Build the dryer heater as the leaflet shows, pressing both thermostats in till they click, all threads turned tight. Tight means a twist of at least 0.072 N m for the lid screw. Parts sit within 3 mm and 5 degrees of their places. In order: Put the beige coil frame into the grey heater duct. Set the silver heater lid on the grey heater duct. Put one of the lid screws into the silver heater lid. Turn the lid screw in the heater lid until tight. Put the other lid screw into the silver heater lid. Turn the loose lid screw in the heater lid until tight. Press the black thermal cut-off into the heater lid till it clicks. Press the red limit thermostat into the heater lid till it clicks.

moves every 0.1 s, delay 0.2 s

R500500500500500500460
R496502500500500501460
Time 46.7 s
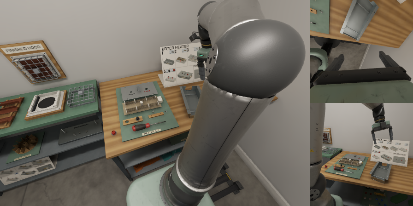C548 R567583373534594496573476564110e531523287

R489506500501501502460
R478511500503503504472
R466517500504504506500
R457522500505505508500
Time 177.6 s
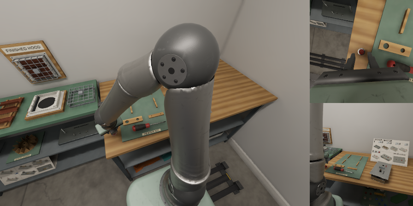C548 R442647333479593529580500560038e511525294

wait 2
R500503501
R499507502
R497512503
R496516504
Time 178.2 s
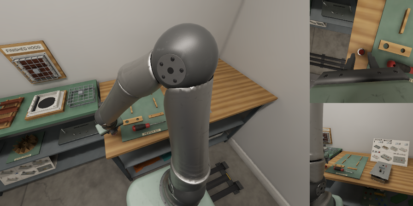C548 R442649333479593529580500560038e510526295

R497517505
R497516505
R497513504
R497509503
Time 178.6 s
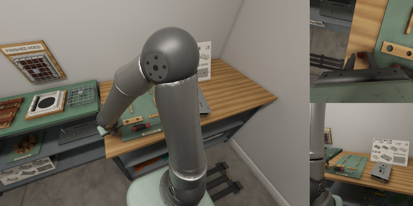C548 R441656335479593529580500560038e505529301

R499505501
R500503500
R500501500
hold
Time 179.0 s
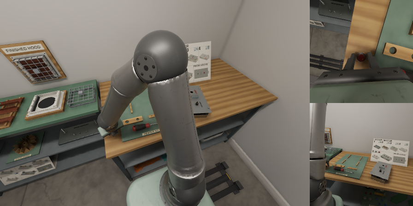C548 R440659336479593529580500560038e502530303

hold
R500500500500500500462
hold
hold
hold
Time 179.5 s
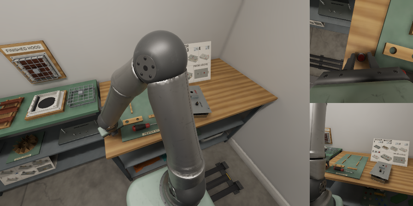C548 R440659336479593529580500560032e502530303

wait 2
R500497500
R501493501
R506488503500502500500
R512483507500504500500
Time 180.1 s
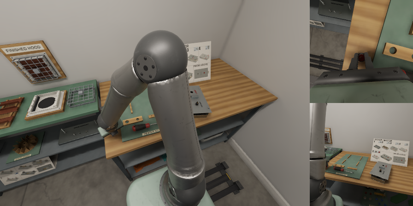C548 R440658336479593529580500560018e504530302

R522479514500507500500
R532478520500510500500
R541479525500512500500
R547481528500514500500
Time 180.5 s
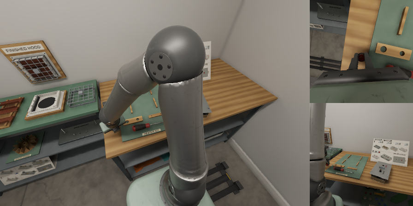C548 R447650341481593530585500553018e512526295

R550485530500514500500
R551487530500514500500
R550488530500514499500
R550488529500514499500
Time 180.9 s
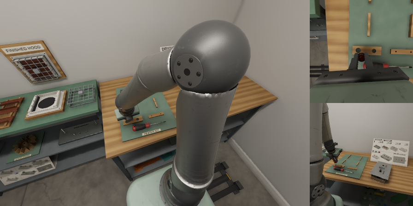C548 R465643351486593533593500537018e519523289

R550490529500514500500
R550491529501514500500
R550492530500514499500
R551493530500514499500
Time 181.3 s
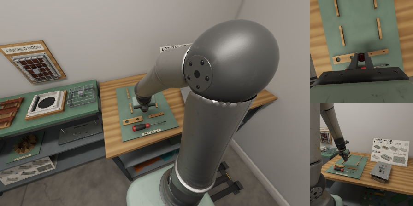C548 R490638366494593535599501514018e523522285

R552494531500514500500e515503513
R552495530500514500500
R552495530501514500500
R550496529501514499500
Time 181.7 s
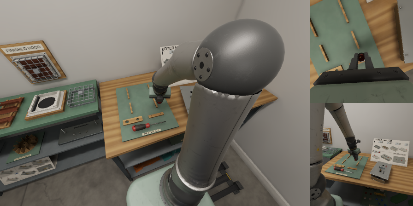C548 R513634379502594535600500493018e529523291

R550497529500514499500
R549499529500514500500
R550500529501514500500
R551501530501514500500
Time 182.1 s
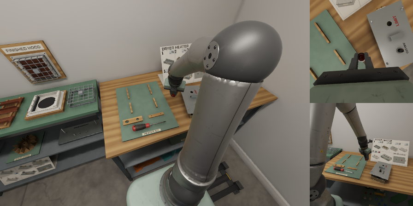C548 R535633392510594534596500472018e536527299

R550504529500513499500e520515526
R547508527500513499500
R538511522500511500500
R527512516501508500500
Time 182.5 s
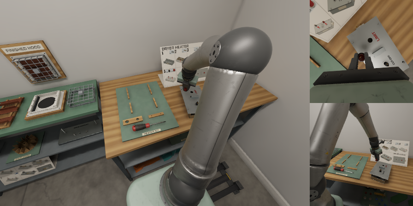C548 R557634404517594531588500453018e544533311

R516512508
R506512504500502500500
R501509501500501500500
R500505500
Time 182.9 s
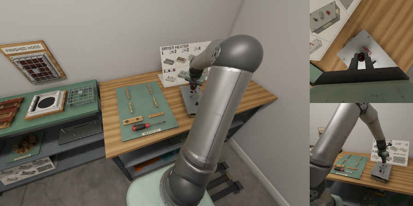C548 R567639410520593530583500444018e547536316

R499502499
hold
R500500500
hold
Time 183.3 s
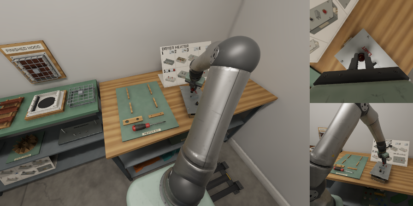C548 R568642410520593530582500443018e547538318

hold
hold
R500501500
R500503501
R500505501500500499500
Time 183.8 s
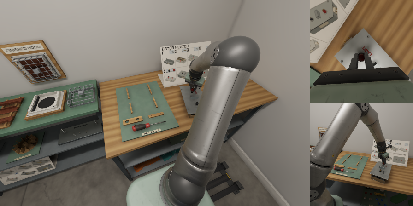C548 R568642411520593530582500443018e547538318

R500507501
R500507501
R500507501
R499506500
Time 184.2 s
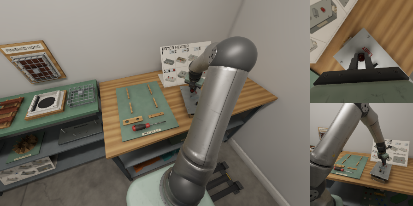C548 R568645411521593530582499443018e547539320

R499505500
R500504500
R501502500
R501503500
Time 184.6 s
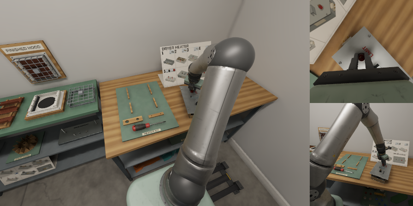C548 R568646411521593530582500443018e547539321

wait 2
R500504500
R500506500
R501507500
R501508500500500500500
R501510500
R501511500
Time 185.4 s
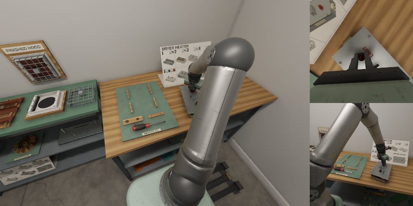C548 R568646411521593530583500443018e547539321

R501513500
R501514500
hold
hold
R501515500
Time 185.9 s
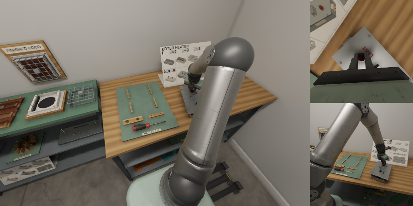C548 R568646412521593531583500444018e546539321

R501516500
R501518500
R501518500
R501519500
R501520500
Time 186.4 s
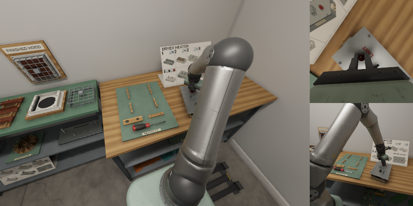C548 R568647412522592531582499443018e546539322

hold
hold
hold
R501513500
R501508500
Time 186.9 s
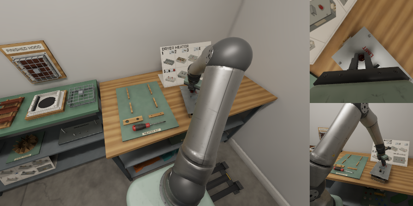C548 R568647412522592531582499443018e546539322

R501503500
R501499500499500501517
hold
hold
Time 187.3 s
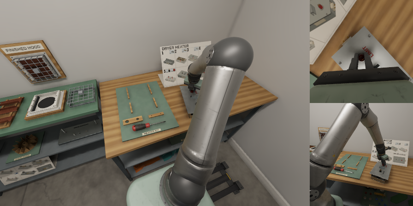C548 R567647411522593530582499443018e546539321

hold
R500499500
R500497499
R499495498
R497490496
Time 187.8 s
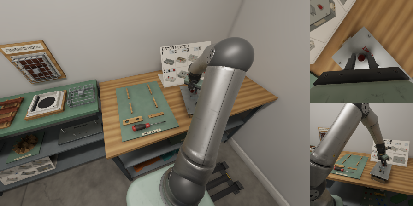C548 R568646411521593530582499443035e546539320

R496484494500500500516
R495478489
R493473485
R492469482
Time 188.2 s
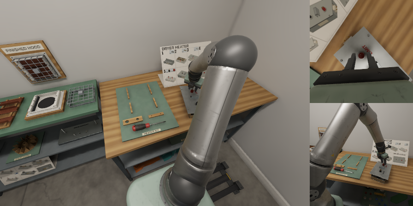C548 R566640409521593530582499443050e544535315

R492467479
R491465477
R490465477
R492468479
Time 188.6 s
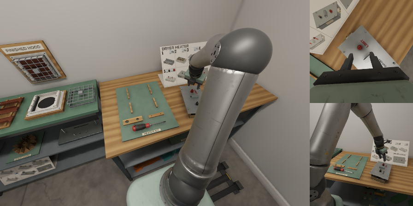C548 R563627400521593530582500443051e539528302

R494473482
R495482488
R497490493
R499495497
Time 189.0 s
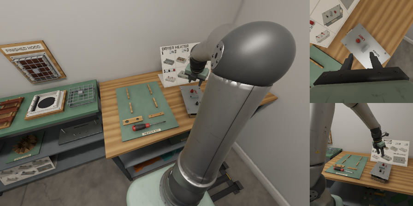C548 R560613392521593530582500443051e534524291

R499497499
hold
R500500500
hold
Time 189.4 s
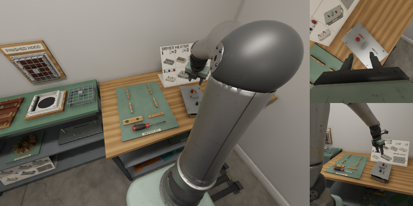C548 R559611390521593530582499443051e533523290

hold
hold
hold
hold
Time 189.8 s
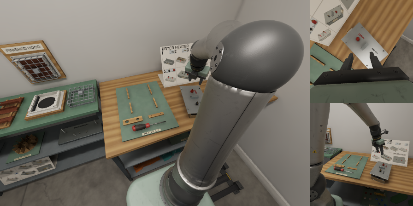C548 R559611390521593530582499443051e533523289

hold
hold
hold
hold
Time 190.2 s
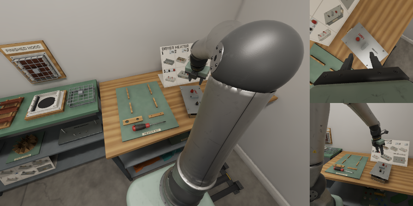C548 R559611390521593530582499443051e533523290

done
